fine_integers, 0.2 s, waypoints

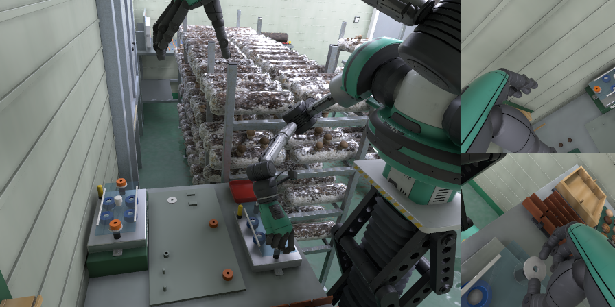R 295 -56 75, 0 1 -100, -26 97 1, 17, tips 17 24 107, 17 67 108, 6 45 64, -10 41 58, -22 41 52. L 533 -50 606, 0 0 -100, -100 0 0, 96, tips 15 12 123, 21 -106 124, 4 -106 125, -13 -107 122, -28 -104 102. Base. Camera 603 526 720, -22 -85 -48, -97 22 6
29480,-5597,7524,-4045,31100,114,1653,1717,2447,10695,1717,6727,10776,598,4474,6406,-1026,4144,5761,-2164,4096,5242,53295,-5014,60581,-22213,22205,34,9600,1504,1199,12309,2111,-10565,12424,395,-10619,12530,-1256,-10690,12154,-2812,-10440,10220,0,0,0

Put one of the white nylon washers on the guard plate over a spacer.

29534,-5685,7215,-4028,31094,104,117,1705,2669,10487,1752,6283,10605,599,4476,6397,-962,4090,5811,-2078,4098,5245,53295,-5019,60582,-22213,22207,33,9600,1503,1197,12309,2112,-10565,12424,395,-10619,12530,-1256,-10691,12154,-2812,-10440,10220,-6,-7,-3
